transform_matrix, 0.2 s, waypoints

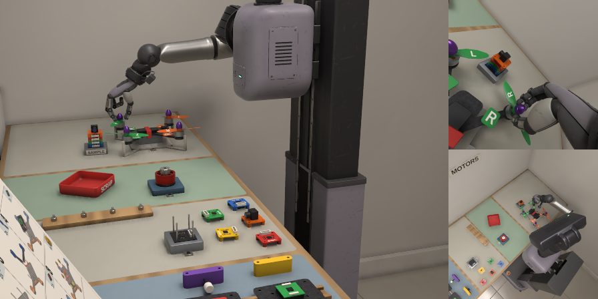R 354 -412 72, -2 1 -100, 99 -15 -2, 18, tips 9 24 103, 18 56 106, 3 53 104, -9 35 49. Base. Camera 571 1314 523, -28 -91 -31, -95 30 -1
matrix: 0.152 0.988 -0.024 0.354 0.988 -0.152 0.007 -0.412 0.003 -0.025 -1.000 0.072; gripper: 0.018; thumb: 0.009 0.024 0.103; index: 0.018 0.056 0.106; middle: 0.003 0.053 0.104; ring: -0.009 0.035 0.049
base: 0.000 0.000 0.000

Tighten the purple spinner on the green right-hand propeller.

matrix: -0.422 0.907 -0.001 0.356 0.907 0.422 -0.002 -0.413 -0.001 -0.002 -1.000 0.074; gripper: 0.017; thumb: 0.009 0.025 0.103; middle: 0.003 0.051 0.104; ring: -0.009 0.035 0.048
